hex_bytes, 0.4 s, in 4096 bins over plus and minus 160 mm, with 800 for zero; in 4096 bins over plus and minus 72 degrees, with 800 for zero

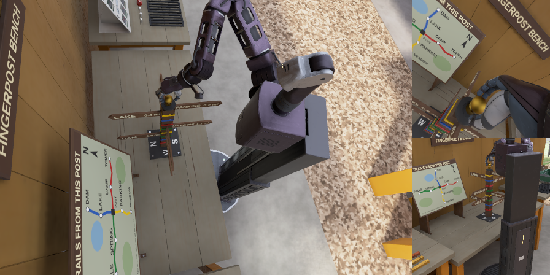R 15 789 463, 0 100 0, -99 0 -11, 40, tips 12 13 105, 20 66 106, 5 66 106, -8 34 55, -18 33 50. Base. Camera 1303, 19 91 36, 98 -20 0

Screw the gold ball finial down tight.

80D7FC7FE8027FC5D2A8A8008528018017A98008007B1800800800800800800800800800800
